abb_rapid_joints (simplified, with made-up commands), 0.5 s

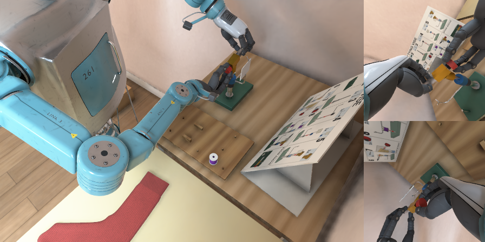R joints 84 19 -101 99 11 -18 -115, 514 147 957, 36 89 27, 13 24 -96, 22, tips 16 27 124, 24 63 126, 6 65 125. L joints 122 56 -117 126 41 -57 58, 545 220 990, 33 21 -92, -87 44 -21, 12, tips 15 -32 124, 24 -58 125, 6 -58 125. Torso joints 261. Base. Camera 607 -470 1507, -24 56 -79, 95 31 -7
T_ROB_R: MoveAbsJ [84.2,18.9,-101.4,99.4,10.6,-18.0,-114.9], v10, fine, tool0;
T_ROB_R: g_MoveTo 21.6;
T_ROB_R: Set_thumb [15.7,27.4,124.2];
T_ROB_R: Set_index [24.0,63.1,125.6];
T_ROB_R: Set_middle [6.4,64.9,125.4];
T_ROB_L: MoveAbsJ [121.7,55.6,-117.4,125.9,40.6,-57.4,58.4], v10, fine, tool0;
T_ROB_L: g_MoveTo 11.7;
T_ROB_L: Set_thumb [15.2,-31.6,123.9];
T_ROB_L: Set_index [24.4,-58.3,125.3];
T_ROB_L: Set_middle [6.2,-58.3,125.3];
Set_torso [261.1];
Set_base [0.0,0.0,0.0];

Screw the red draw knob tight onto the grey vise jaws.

T_ROB_R: MoveAbsJ [91.3,8.8,-120.3,66.6,34.2,52.1,-70.0], v300, fine, tool0;
T_ROB_R: g_MoveTo 6.5;
T_ROB_R: Set_thumb [17.1,42.0,120.2];
T_ROB_R: Set_index [22.7,56.1,123.7];
T_ROB_R: Set_middle [5.7,57.2,122.4];
T_ROB_L: MoveAbsJ [121.4,55.5,-117.5,125.8,40.4,-57.3,58.6], v10, fine, tool0;
T_ROB_L: g_MoveTo 0.0;
T_ROB_L: Set_thumb [17.5,-48.8,118.1];
T_ROB_L: Set_index [21.5,-47.9,121.8];
T_ROB_L: Set_middle [5.6,-50.4,121.7];
